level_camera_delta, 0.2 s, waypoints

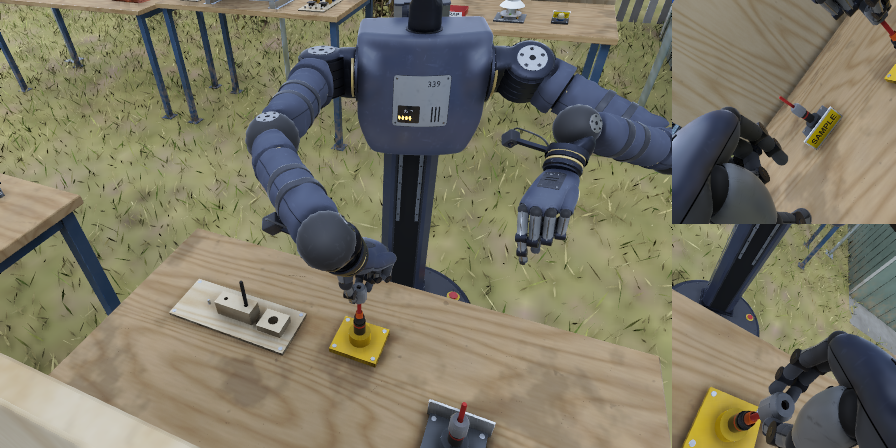R 13 560 507, -1 100 -1, 52 1 85, 19, tips 15 30 124, 24 63 125, 6 64 125, -10 43 56, -22 42 51. L 299 521 547, -5 93 -36, 64 31 70, 28, tips 15 -17 125, 15 -76 125, 6 -43 74, -10 -40 66, -21 -39 59. Base. Camera 705, -3 64 77, 100 4 0

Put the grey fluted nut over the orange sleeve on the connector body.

R500512500500500500484t501516495i499491497m500492497r500500500l500500500 L500500500t500501500i500500500m500499499r500500500l500500500 B500500500
